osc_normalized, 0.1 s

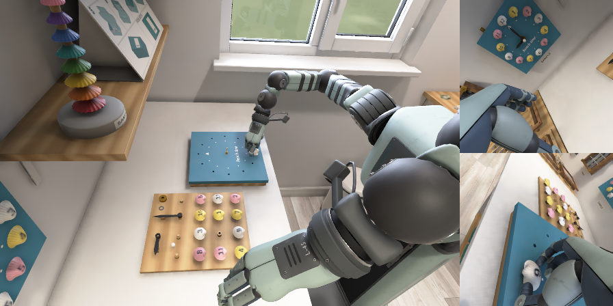R 349 -366 40, -1 0 -100, 62 79 -1, 18, tips 14 18 91, 14 59 92, 5 37 57, -8 35 50. L 527 193 334, 0 0 -100, -100 0 0, 81, tips 13 10 103, 18 -89 104, 3 -89 105, -11 -90 102. Base. Camera 615 303 672, -19 -72 -67, -98 19 7

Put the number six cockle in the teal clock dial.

[-0.002, 0.001, -0.016, 0.000, 0.000, 0.000, 0.94, 0.000, 0.000, 0.000, 0.000, 0.000, 0.000, 0.000, 0.000, 0.000, 0.000, 0.000, 0.000, 0.000, 0.000, 0.000, 0.000, 0.000, 0.000, -1.00, 0.000, 0.000, 0.000, 0.000, 0.000, 0.000, 0.000, 0.000, 0.000, 0.000, 0.000, 0.000, 0.000, 0.000, 0.000]
